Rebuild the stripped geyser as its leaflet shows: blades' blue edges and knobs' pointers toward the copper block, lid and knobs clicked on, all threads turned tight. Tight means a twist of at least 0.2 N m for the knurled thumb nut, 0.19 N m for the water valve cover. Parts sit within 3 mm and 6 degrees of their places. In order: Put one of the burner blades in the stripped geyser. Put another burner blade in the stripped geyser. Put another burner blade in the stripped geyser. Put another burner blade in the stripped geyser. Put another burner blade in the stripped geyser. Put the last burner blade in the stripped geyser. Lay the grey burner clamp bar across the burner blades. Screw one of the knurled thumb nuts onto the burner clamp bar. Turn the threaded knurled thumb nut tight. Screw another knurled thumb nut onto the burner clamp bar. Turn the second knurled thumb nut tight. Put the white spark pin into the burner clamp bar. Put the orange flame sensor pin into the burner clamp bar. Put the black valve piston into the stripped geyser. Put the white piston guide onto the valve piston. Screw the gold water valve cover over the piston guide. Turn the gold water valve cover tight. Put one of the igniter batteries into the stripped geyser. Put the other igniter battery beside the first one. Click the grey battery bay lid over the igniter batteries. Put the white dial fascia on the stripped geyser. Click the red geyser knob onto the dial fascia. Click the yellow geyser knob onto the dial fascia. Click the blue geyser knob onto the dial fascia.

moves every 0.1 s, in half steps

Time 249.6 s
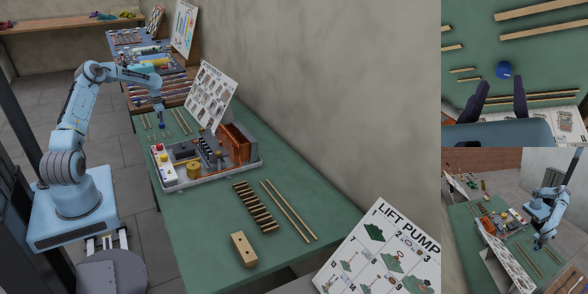C535 R413680584501600499458501591045e365597527

hold
R502510499
R503522498502498499500
R505534497
R502538496
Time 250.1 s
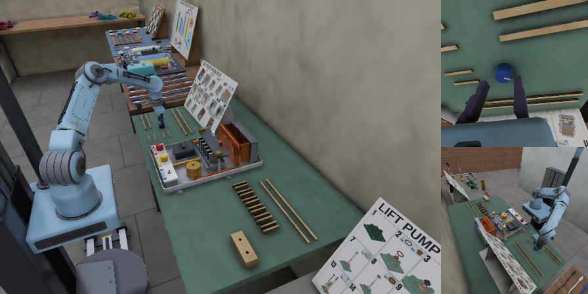C535 R413684584501600500457501590045e365599527

R502536496
R504524495500500500460
R504512495500500500460
R502504496500500500460
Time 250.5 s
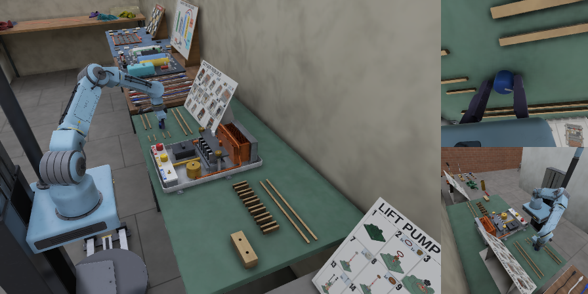C535 R414690583501600499457501590035e366601529

R501502497500500500465
R500500500
hold
hold
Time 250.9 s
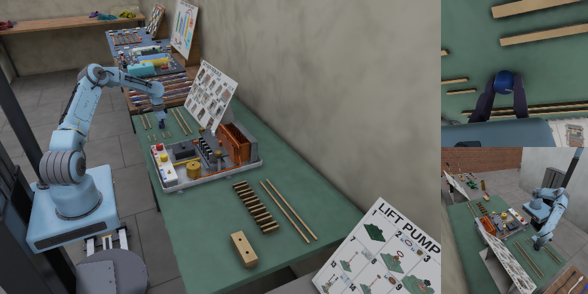C535 R414690583501600499457501590031e366601529

hold
hold
R502486492500502500500
R508470477500506500500
R519460441500518500500
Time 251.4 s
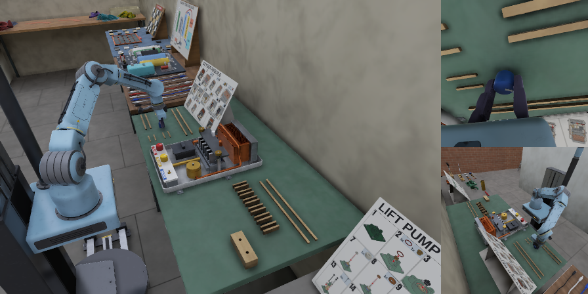C535 R415686579501600500460501592031e366598527

R530458407500528500500e491434464
R533456389500530500500e491430457
R535456383500532500500e498432453
R537456382500534500500e502436451
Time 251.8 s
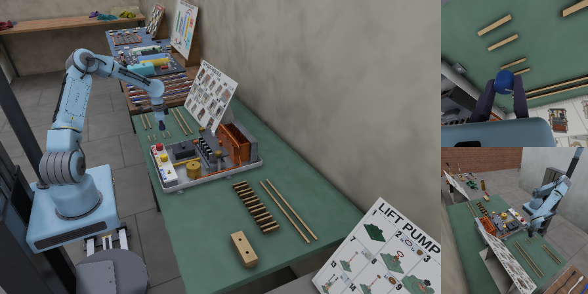C535 R421678558501600500480500598031e364583518

R537458380498534501500e506440450
R536462378498534501500e511446450
R538468377500534500500e514452453
R538476377500534500500
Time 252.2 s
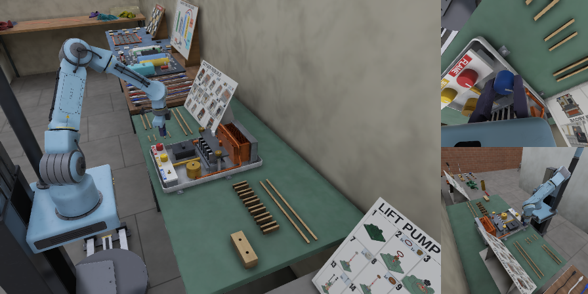C535 R430669528501600501509499600031e367571507

R539482374498534501500
R539488374498536501500
R539492374500536500500e534478467
R539498374500534500500
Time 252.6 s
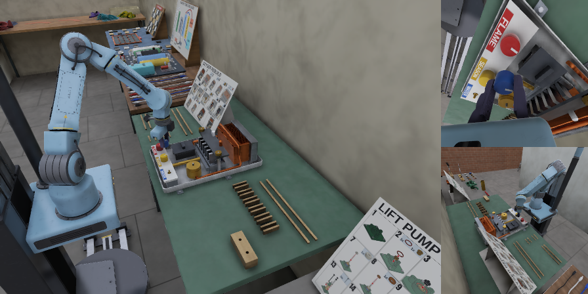C535 R438666500500600501535499594031e374564498

R537502375498534501500
R536504381498532501500
R533504392499530498500
R525504414499524498500
